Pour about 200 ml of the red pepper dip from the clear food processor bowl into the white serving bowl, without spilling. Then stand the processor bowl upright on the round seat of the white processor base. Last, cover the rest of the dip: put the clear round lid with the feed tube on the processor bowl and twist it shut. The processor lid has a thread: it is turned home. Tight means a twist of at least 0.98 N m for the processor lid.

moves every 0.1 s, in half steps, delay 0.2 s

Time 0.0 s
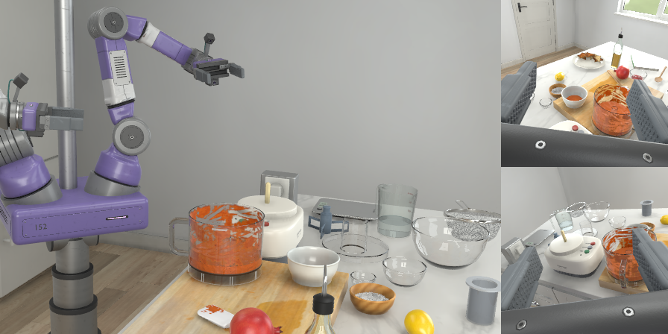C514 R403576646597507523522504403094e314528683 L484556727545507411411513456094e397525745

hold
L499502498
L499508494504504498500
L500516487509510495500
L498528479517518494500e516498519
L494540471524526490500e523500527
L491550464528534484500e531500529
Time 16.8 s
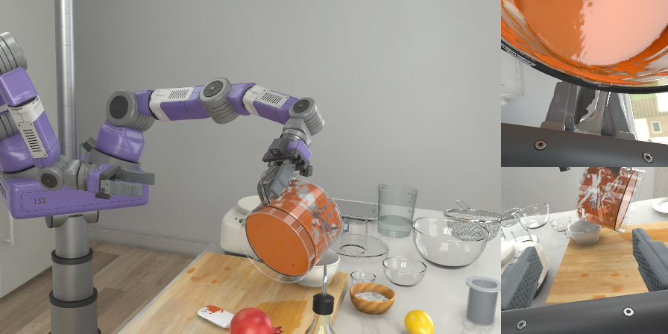C514 R443613638599505485485500401094e360541632 L514604600463561430572472437019e483569695

hold
hold
hold
L500492500
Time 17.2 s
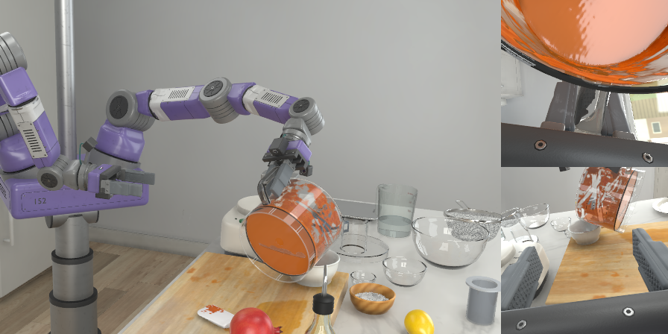C514 R443613638599505485485500401094e360541632 L514604600463562430572472437019e482569695

hold
hold
hold
hold
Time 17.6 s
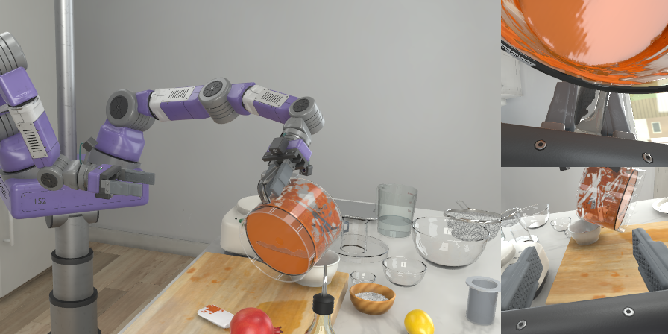C514 R443613638599505485485500401094e360541632 L514604600463562430572472437019e482569694

L505492506496498500500
L509488509495496503500
L508490507496498500500
hold
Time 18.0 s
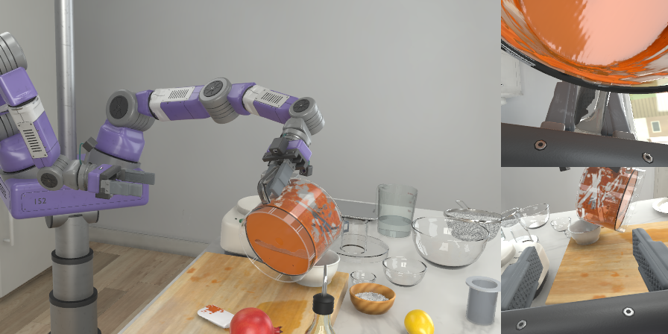C514 R443613638599505485485500401094e360541632 L514604600463560429573472438019e483569695

hold
hold
hold
hold
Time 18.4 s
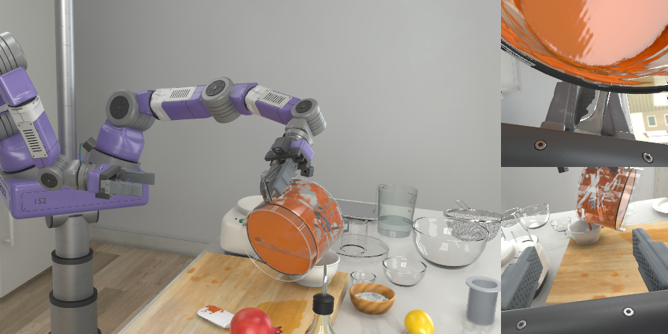C514 R443613638599505485485500401094e360541632 L515603601463558428574472439019e484569697

L508488507495498503500
L515482512489494505500
L514486511
hold
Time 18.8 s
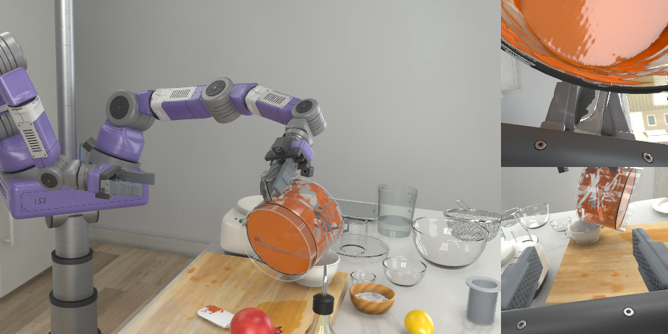C514 R443613638599505485485500401094e360541632 L515603601462557427575472440019e484569697

L498494501
L497494499499500498500
hold
L502496504
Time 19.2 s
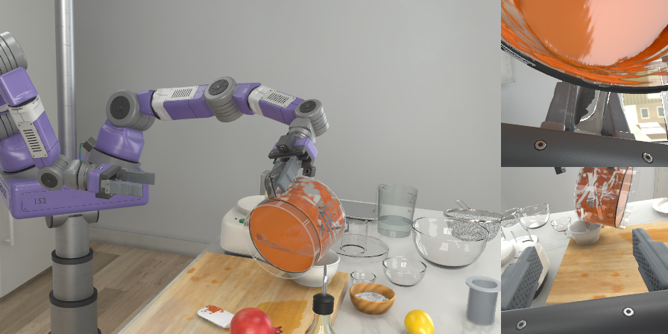C514 R443613638599505485485500401094e360541632 L517602602463554424576472442019e485569699

L506490508496498500500
L513482512488496504500
L513482512490496503500
hold
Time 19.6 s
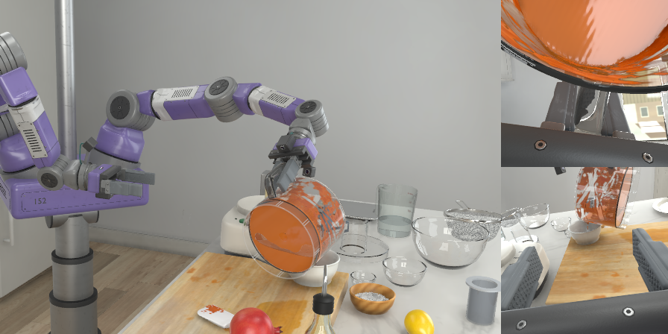C514 R443613638599505485485500401094e360541632 L517601603463552423577472443019e486569700

hold
hold
hold
hold
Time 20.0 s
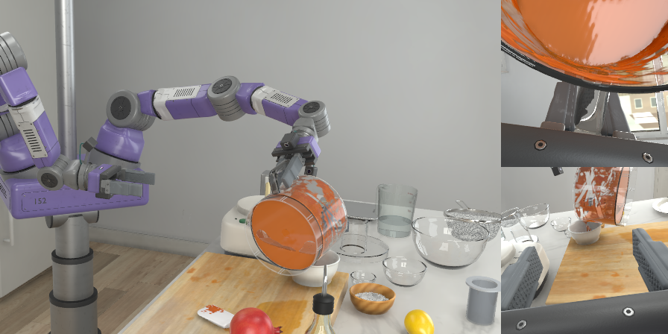C514 R443613638599505485485500401094e360541632 L519600604463549421579471446019e487569703

hold
hold
L499496503
hold
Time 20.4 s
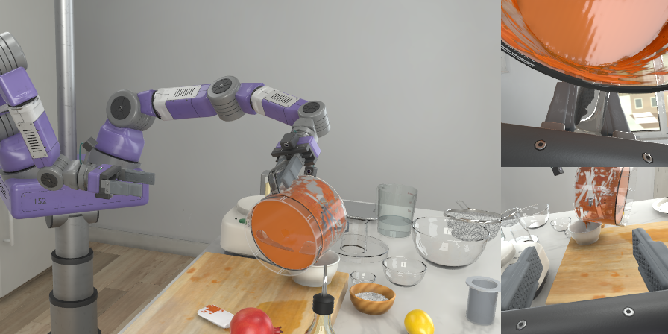C514 R443613638599505485485500401094e360541632 L519600604463548421579471446019e487569703

L502492504497500499500
L509486509492498502500
L514484513488494504500
L511486512
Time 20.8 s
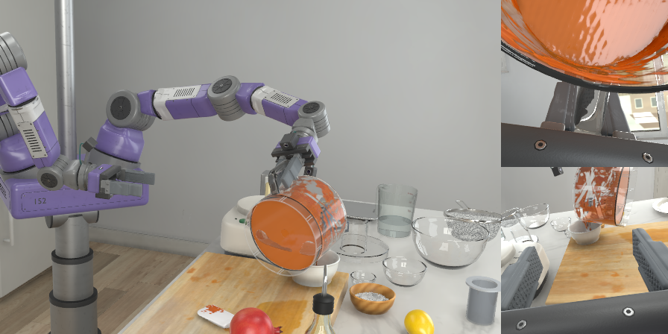C514 R443613638599505485485500401094e360541632 L519600604463548421579471446019e487569703

hold
hold
L497496499498500501500
hold
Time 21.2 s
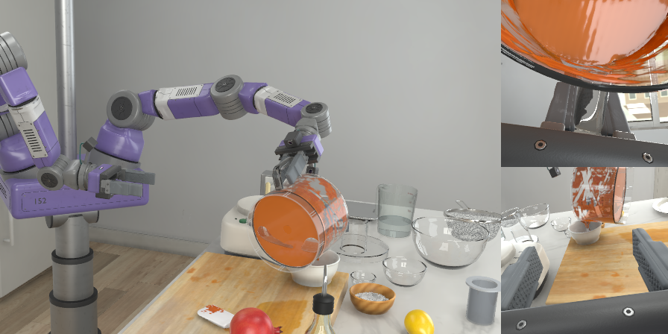C514 R443613638599505485485500401094e360541632 L521598606464543417581470449019e489568707

hold
L502492504
L506488508494498501500
L512484514488496504500
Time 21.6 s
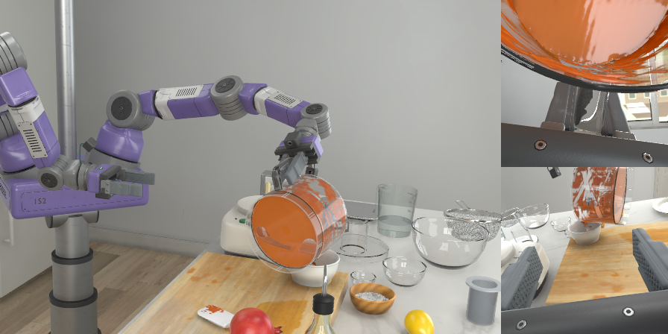C514 R443613638599505485485500401094e360541632 L521598606463543417581471449019e489569707

L511486512490496503500
hold
hold
hold
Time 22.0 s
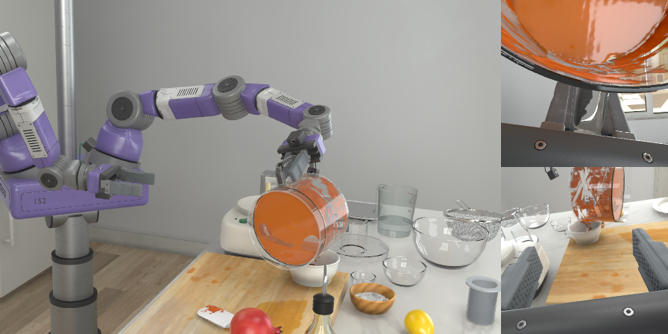C514 R443613638599505485485500401094e360541632 L523596608464537414583471453019e490569710

hold
hold
hold
L505490511492498502500
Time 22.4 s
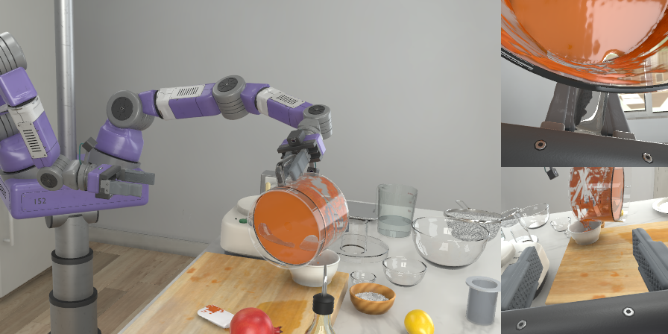C514 R443613638599505485485500401094e360541632 L523596608464537414583471453019e490569710

L513486516487496505500
L512488514
hold
hold
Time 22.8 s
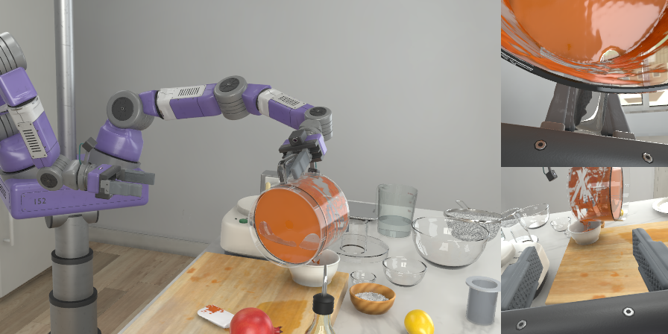C514 R443613638599505485485500401094e360541632 L524595609465532412585471455019e491570713

hold
hold
L499496503498498501500
hold
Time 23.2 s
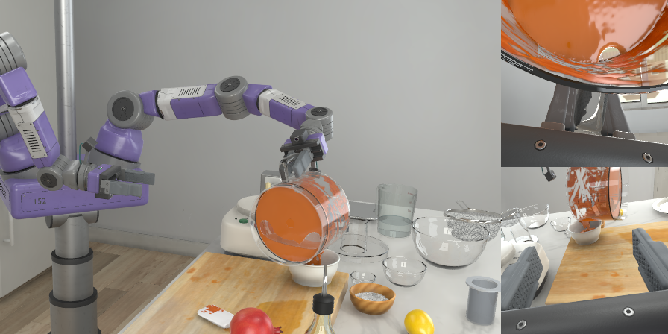C514 R443613638599505485485500401094e360541632 L525595610465532412585471456019e491569713

L501494502497500499500
L507490510492498502500
L511486517488496504500
L510490515490496503500
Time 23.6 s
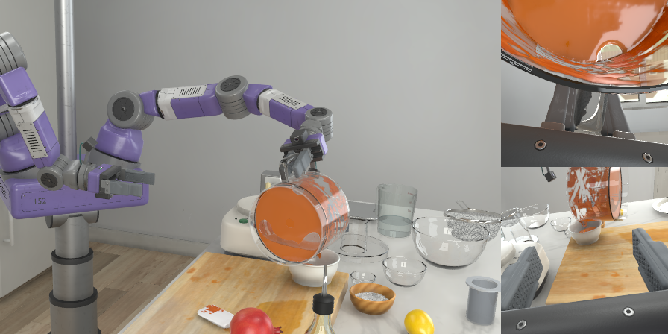C514 R443613638599505485485500401094e360541632 L525595610465531412585471456019e491569714

hold
hold
hold
L498494501
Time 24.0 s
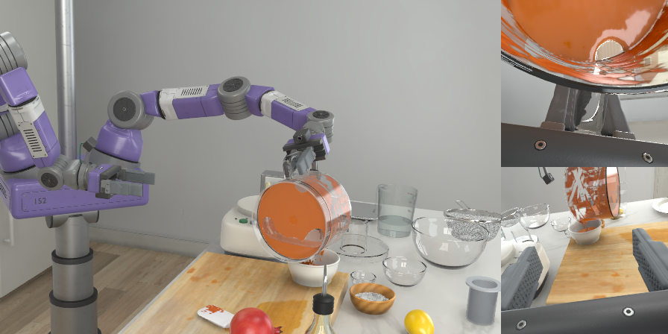C514 R443613638599505485485500401094e360541632 L527594612467525409587471460019e493570717

hold
hold
hold
L501496502
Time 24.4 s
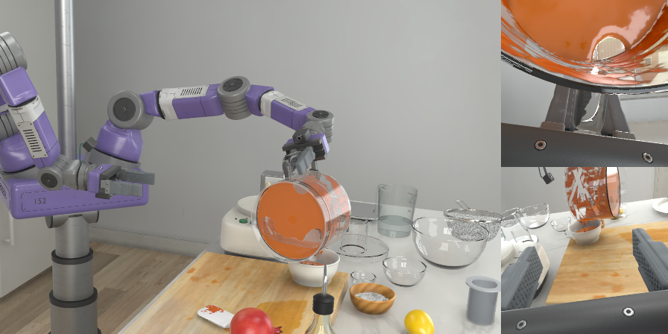C514 R443613638599505485485500401094e360541632 L527594612467526409587471460019e493570717

hold
hold
hold
hold
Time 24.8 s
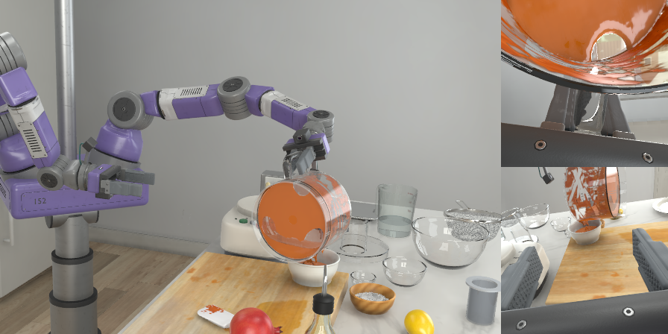C514 R443613638599505485485500401094e360541632 L527594612467526409587471460019e493570717

hold
hold
hold
L485506488510506493500
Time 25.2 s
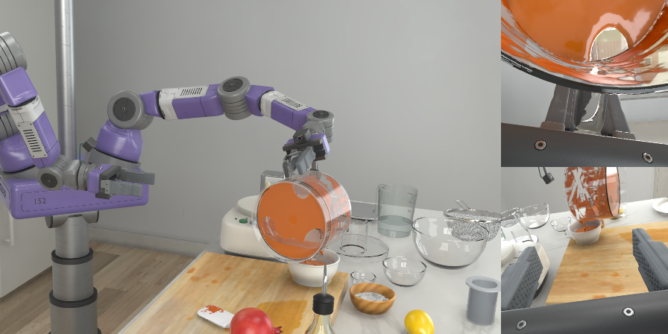C514 R443613638599505485485500401094e360541632 L527594612467526409587471460019e493570717

L471518474522510486500
L465522466528512484500
L466526468527512482500
L466526473524514481500
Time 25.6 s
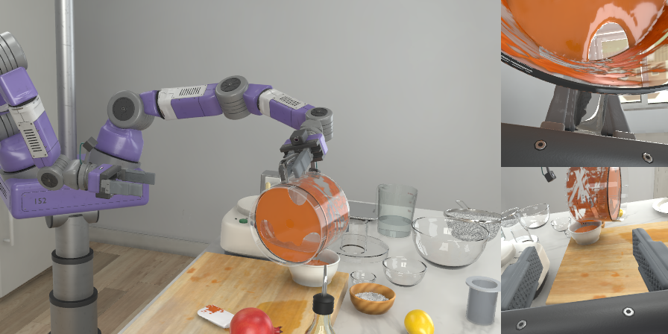C514 R443613638599505485485500401094e360541632 L524596609465535413584471454019e491569712

L466524477524514481500
L468520481526512480500
L467518483526512480500
L469516489523512479500
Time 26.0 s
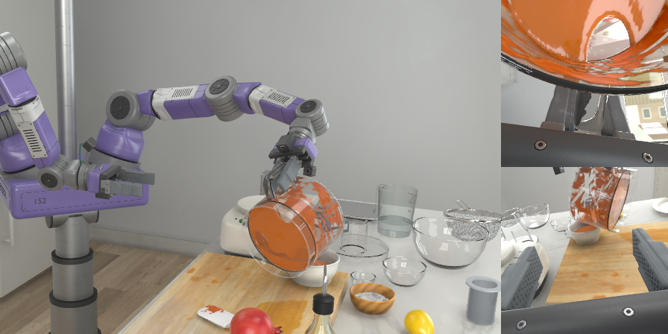C514 R443613638599505485485500401094e360541632 L516603603462557427575471440019e485568699

L471514492521512480500
L478512496520510481500
L481510498516508483500
L487506502513508486500
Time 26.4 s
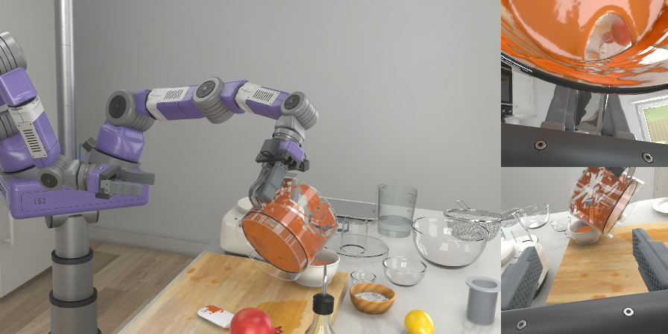C514 R443613638599505485485500401094e360541632 L509607600466574442565474428019e478568688

L493500504511506490500
L494500501509504491500
L495500503506502490500
L493500504506502490500
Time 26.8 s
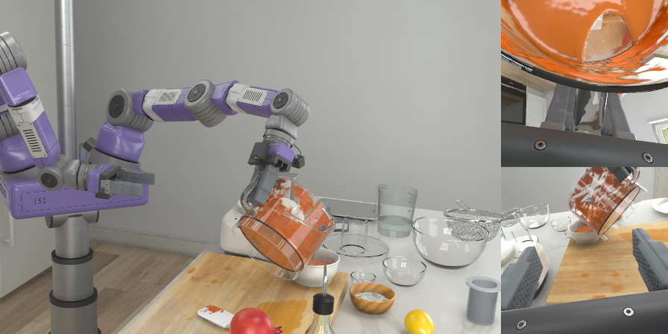C514 R443613638599505485485500401094e360541632 L506610600470583453558477422019e473570682

L496496506507502492500
L497496504506502495500
L500496500504502494500
hold
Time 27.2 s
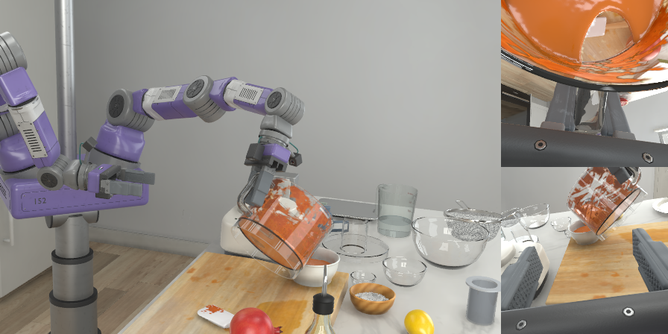C514 R443613638599505485485500401094e360541632 L505611600472585456556477420019e473567683

hold
hold
hold
hold
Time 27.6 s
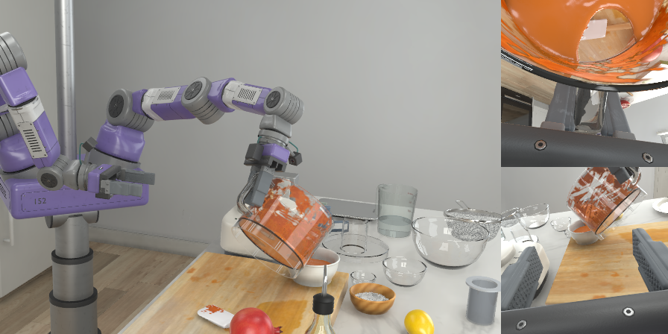C514 R443613638599505485485500401094e360541632 L505611600473586457555477420019e472568682

hold
hold
hold
hold
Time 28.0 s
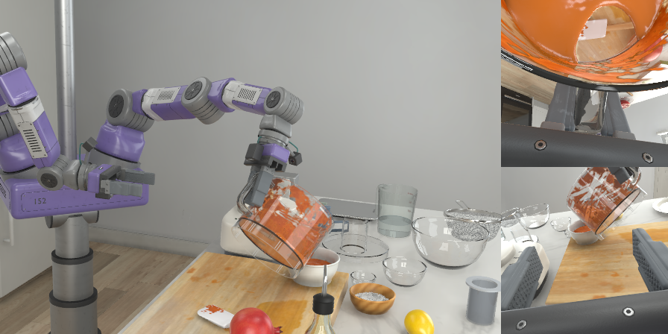C514 R443613638599505485485500401094e360541632 L505611600473586457555477420019e472568682

L501496502503500496500
hold
hold
hold
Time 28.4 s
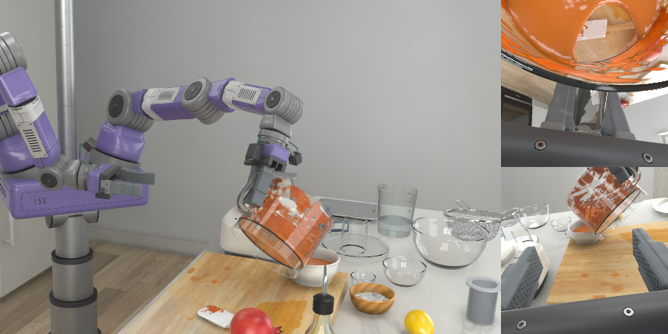C514 R443613638599505485485500401094e360541632 L505611600473586458555478419019e472568682

hold
hold
hold
hold
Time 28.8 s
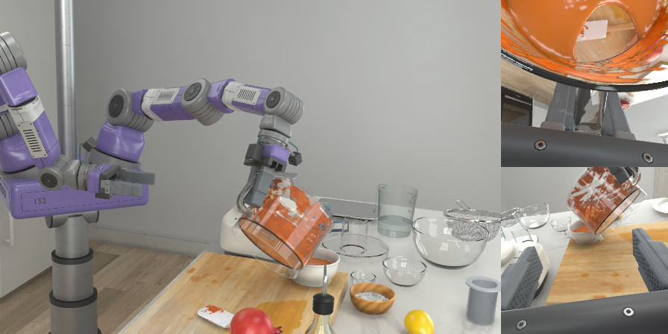C514 R443613638599505485485500401094e360541632 L505611600473586457555478420019e472568682

hold
hold
hold
hold
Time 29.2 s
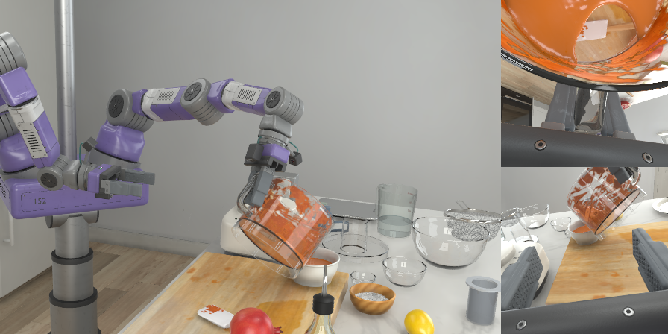C514 R443613638599505485485500401094e360541632 L505611600473586457555478420019e472568682

R498498510501496497500 L493494504506504486500
R496496518500492496500 L485494506512510476500
R496494522499492494500 L482490509513512473500
R495494521500492496500 L482492509513512473500
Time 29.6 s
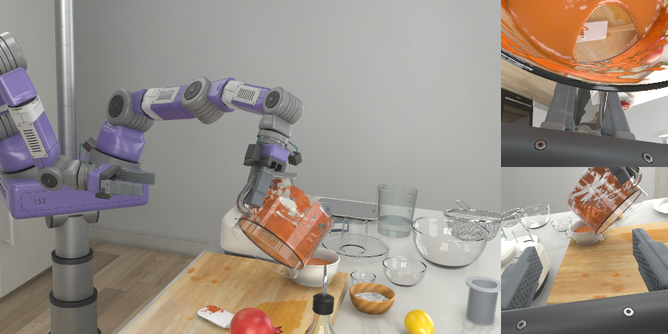C514 R443613638599504486486501401094e360541631 L504611600475588459553477419019e472565683

R498494521500490496500 L487496509513512473500
R498494521500490496500 L487502509514510475500
R498496521502492495500 L485506510514510475500
R496496522502492495500 L483510511514510475500
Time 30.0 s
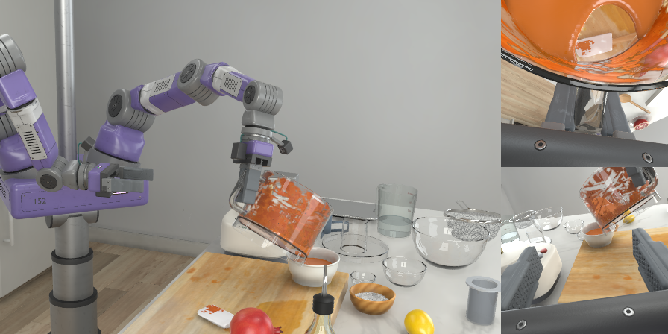C514 R442611644600500494494501400094e360542631 L500611602490595470540476411019e468554684

R496494522500490496500 L484514513516510474500
R495494521500490496500 L487518514517510476500
R497494520500490496500 L488518515517510476500
R498496521500492496500 L489516523515508477500
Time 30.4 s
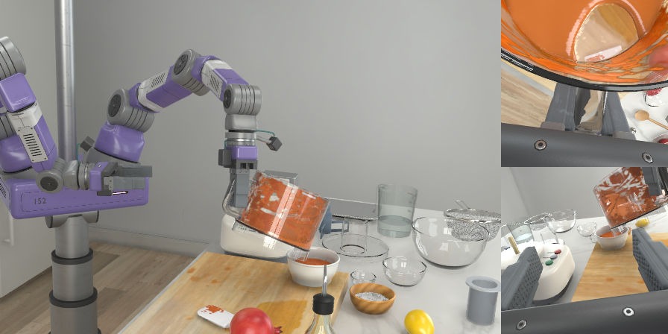C514 R442610648600497501501502400094e360543630 L496615604504598481529480406019e464549683

R496496522500492496500 L491504543513504478500
R496494522500490496500 L493492566514500479500
R496494522502490495500 L496480585512494480500
R496494522502492495500 L497474596511492481500
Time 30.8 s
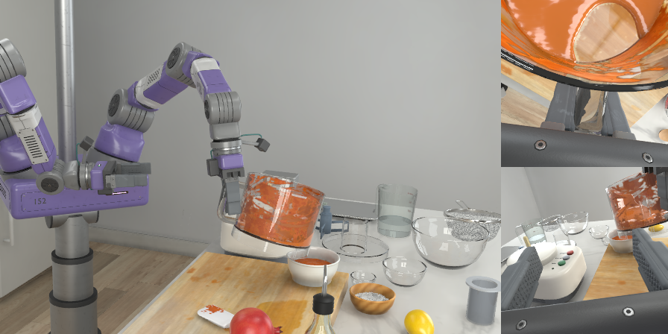C514 R441609652600494506506502400094e360544629 L494619609515598489523485404019e461544685

R496494522500492496500 L500470601511490483500
R496496522500490496500 L498470602511490483500
R495496521500490496500 L500472601510492484500
R497494520500492496500 L499472599511492486500
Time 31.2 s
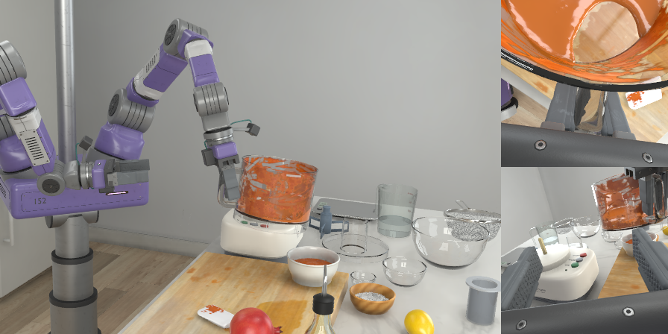C514 R440608657598490514514502401094e361546629 L494614632527596498528490404019e457526700

R497494520500492496500 L499476599511492486500
R496496522502490495500 L500480597509494487500
R495496521502490495500 L501486594
R495494521500490496500 L501490594507498492500
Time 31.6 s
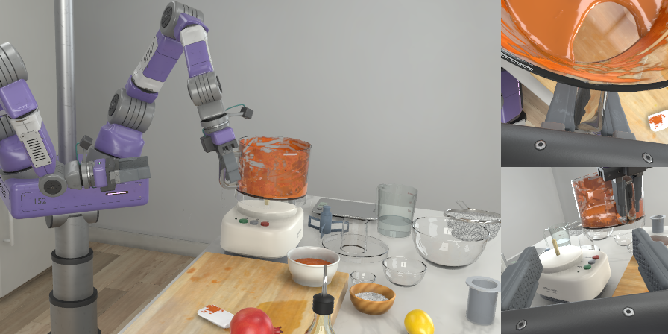C514 R440607662597486521521501402094e362547628 L493610654534594504533492406019e453517715

R497494520500492496500 L503494593
R497494520500492496500 L502494591
R496494522500490496500 L502496591
R496496522500490496500 L502496591
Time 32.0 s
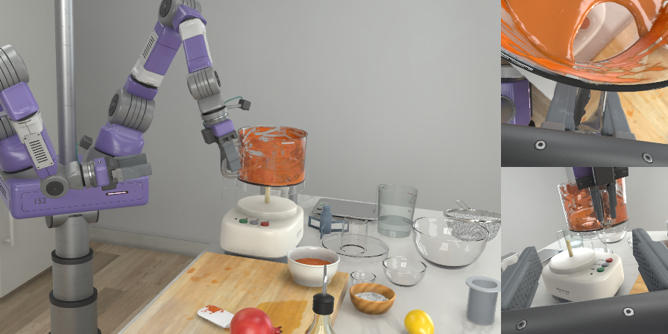C514 R439606666595483526527501404094e362548628 L494609672536593506534493406019e451513727

R495496521502492495500 L503496589
R496496518502492495500 L503496584
R497496511 L500496552
R497498504499498498500 L500494518
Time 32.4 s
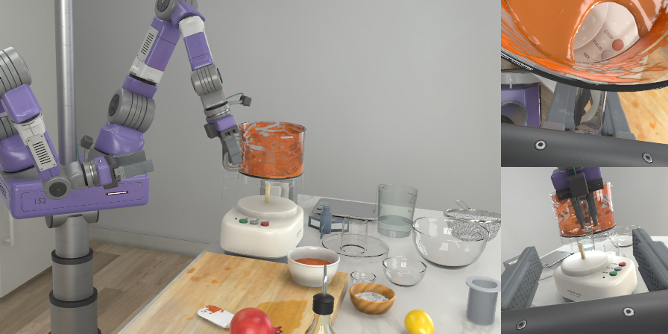C514 R438605670592480533534501406094e363549628 L494610691535593506534493406019e446511742

hold
L501494497
R500500500
hold
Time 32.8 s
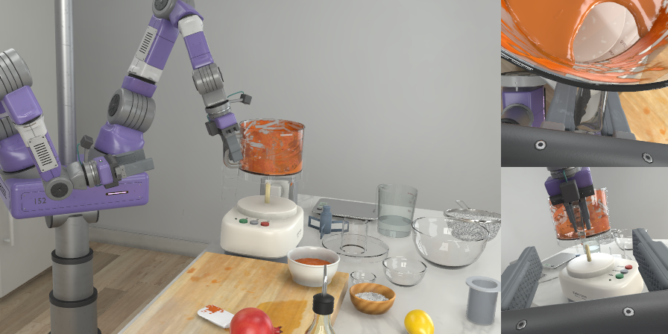C514 R438605672591478535536500407094e364550628 L494610698535593507534494406019e444510747

R501500502 L500494500503500492500
hold
hold
L501494502504500494500
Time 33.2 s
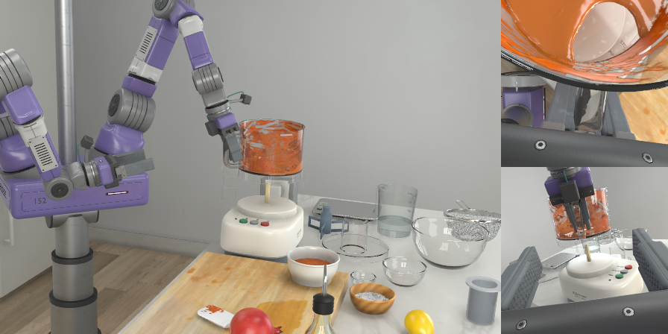C514 R438605672591478535536500407094e364550628 L494610698536593507534494406019e444510747

hold
hold
hold
hold
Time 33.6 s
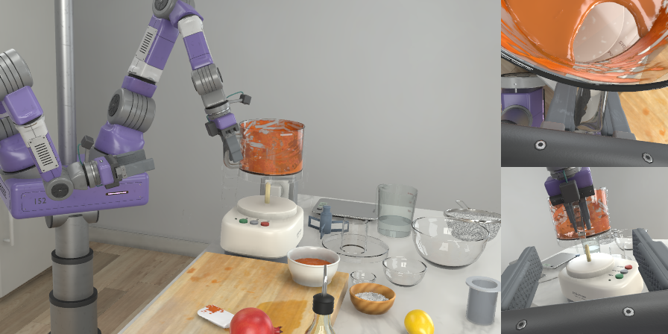C514 R438605672591478535536500407094e364550628 L494610698536593507534493406019e444510747

hold
hold
hold
hold
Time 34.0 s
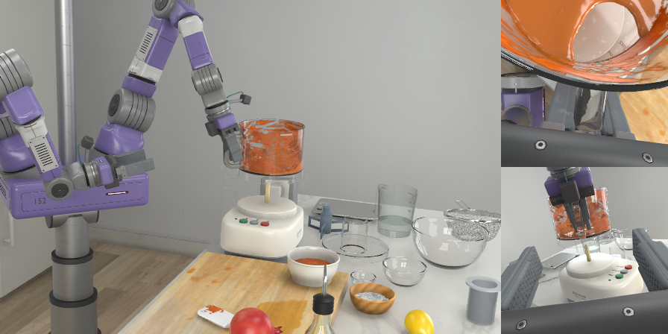C514 R438605672591478535536500407094e364550628 L494610698536593507534493406019e444510747

hold
L498496501
L498510501
L497526499
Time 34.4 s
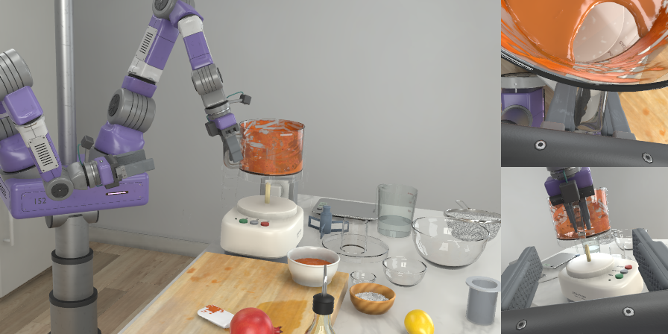C514 R438605672591478535536500407094e364550628 L494610698536593507534493406019e444510747

L498534501
L498534501505500493500
L498530501
L498526501
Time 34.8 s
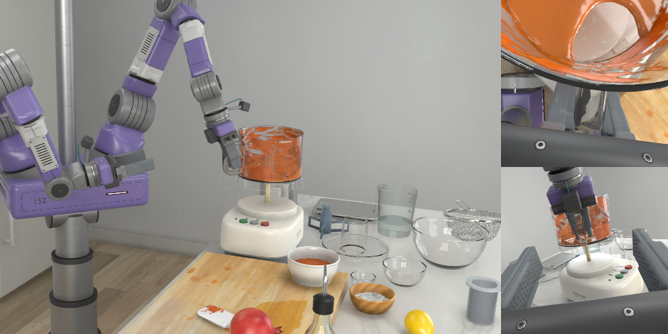C514 R438605672591478535536500407094e364550628 L494617698536593507534493406019e447511741

L501524502
L501526502
L501528502
L501526502503498496500
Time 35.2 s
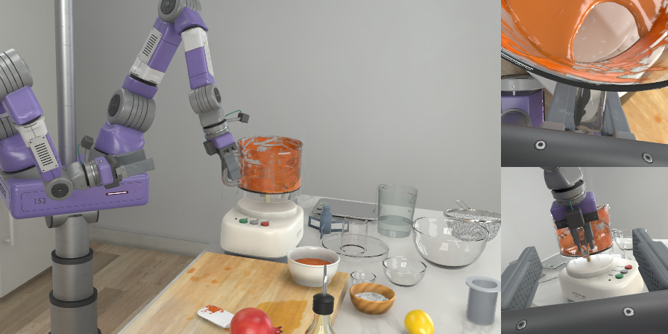C514 R438605672591478535536500407094e364550628 L494624698538592508534494406019e451513736

L501518502
L499512503
L499510503
R503500501 L502514504
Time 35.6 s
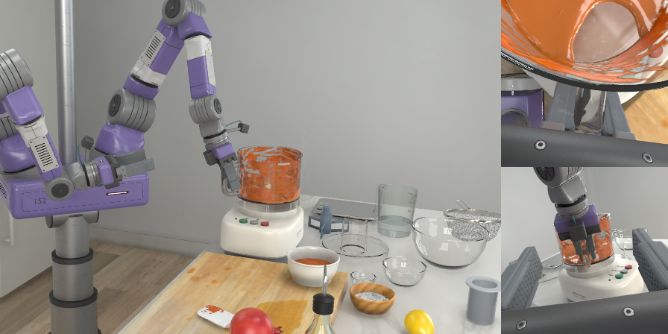C514 R438605672591478535536500407094e364550628 L494630698536593507534494406019e453514732

L504512503
L504508503
L502504504
L502502504504500495500
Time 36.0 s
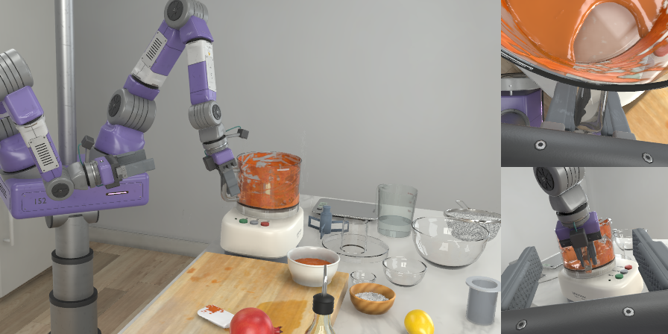C514 R439605672591478535536500407094e364550628 L493634697536593507534494406019e455516728

L503504505
hold
hold
hold
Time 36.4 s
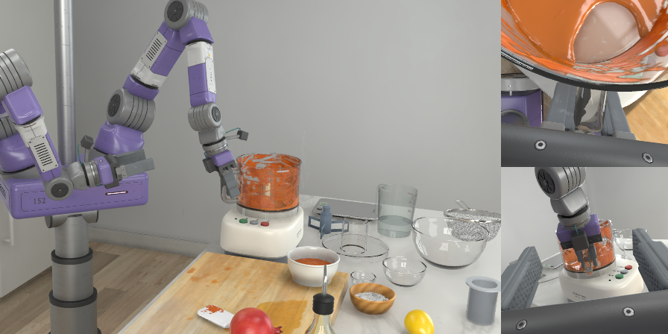C514 R438605672591478535536500407094e364550628 L493635697536593506534493406019e456516728

hold
hold
hold
L500496500504500494500
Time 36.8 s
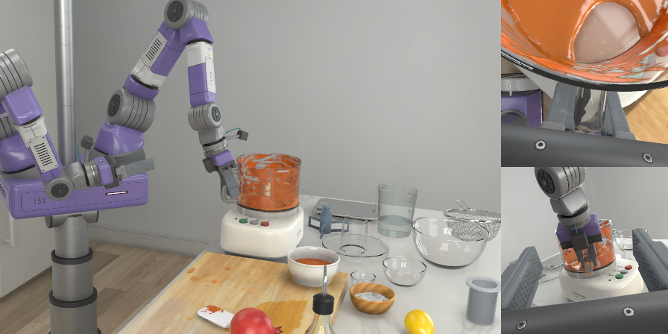C514 R438605672591478535536500407094e364550628 L493635697536593507534493406019e456516728

hold
hold
hold
hold
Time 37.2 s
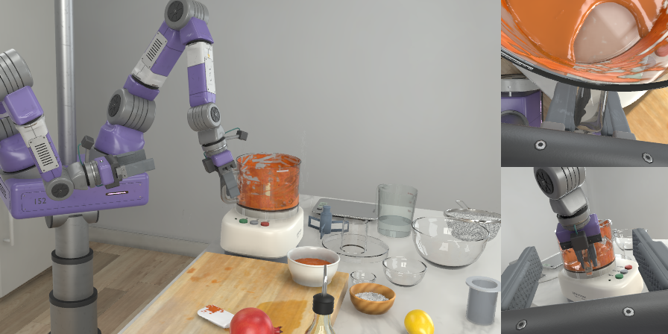C514 R439605672591478535536500407094e364550628 L493635697537593507534494406019e456516728

L500496500
hold
hold
hold
